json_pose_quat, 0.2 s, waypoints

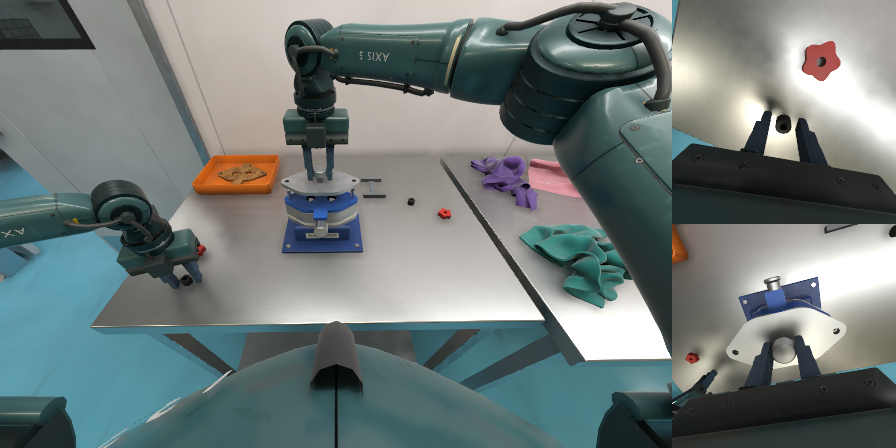R 521 34 183, 1 0 -100, 1 -100 0, 29. L 372 325 12, 0 1 -100, 34 -94 -1, 34. Base. Head 0 45. Camera 111 0 439, 71 0 -70, 0 -100 0
{"right": {"position": [0.521, 0.034, 0.183], "rotation": [0.002, 1.000, 0.007, 0.003], "gripper": 0.029}, "left": {"position": [0.372, 0.325, 0.012], "rotation": [0.004, -0.985, -0.172, 0.001], "gripper": 0.034}, "base": [0.000, 0.000, 0.000], "head": [0.001, 0.780]}

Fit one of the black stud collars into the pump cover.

{"right": {"position": [0.520, 0.034, 0.181], "gripper": 0.000}, "left": {"position": [0.371, 0.324, 0.012], "rotation": [0.003, -0.985, -0.172, 0.001]}}
